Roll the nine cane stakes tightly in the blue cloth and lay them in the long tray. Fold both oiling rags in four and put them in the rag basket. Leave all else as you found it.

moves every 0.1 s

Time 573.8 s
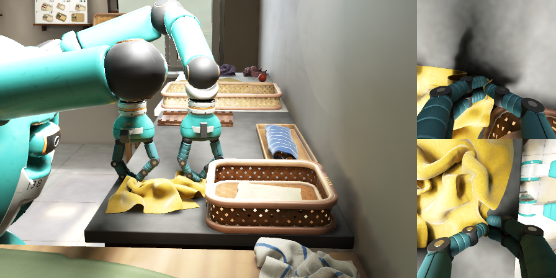C516 R456593503500600501400500505000t500493641i512508643m488508643e469522430 L493592505497600500598503517000t500506641i512492643m488492644e472507570

R498501500t500505499i500495499m500495499 L502500500t500497500i500503500
R498501500 L502500500t500499501i500502501m500503500
R498501500t500504499i500496499m500496499 Lt500500501i500501501m500502500
R498501500t500503500i500497500m500497500 L501500500t500501501i500500501m500501500
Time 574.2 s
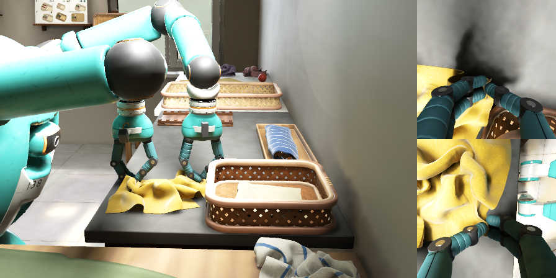C516 R455593503500600501400500505000t500493642i512508644m488508644e469522430 L494592505497600500598503517000t500506642i512492644m488492644e472507570

Rt500501500i500499500m500499500 Lt500502502i500499501m500500501
Rt500499501 Lt500503502i500498501
Rt500498502i500501501m500501501 Lt500503502m500499501
Rt500497502i500502501 Li500498501
Rt500499502i500501501 Lt500502501
Rt500502500i500498500m500498500 Lt500503501i500498501m500498501
Rt500505499i500495499m500496499 Lt500498502i500501502m500502502
Rt500510495i500491496m500491496
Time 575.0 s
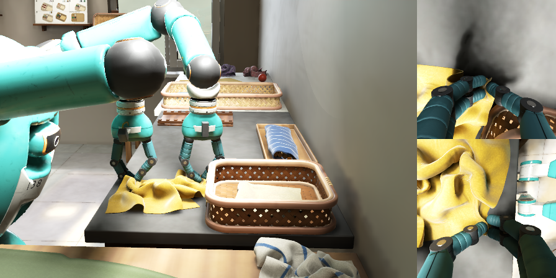C516 R455593503500600501400500505000t500493643i512508645m488508645e469522430 L494592505497600500598503517000t500508644i512491645m488492646e472507570

Rt500511495i500490496m500490496 Li500502501m500503501
Rt500511495i500490496 Lt500495500i500504500m500505500
Rm500490496 Lt500494500i500505500m500506500
Li500505500m500507499
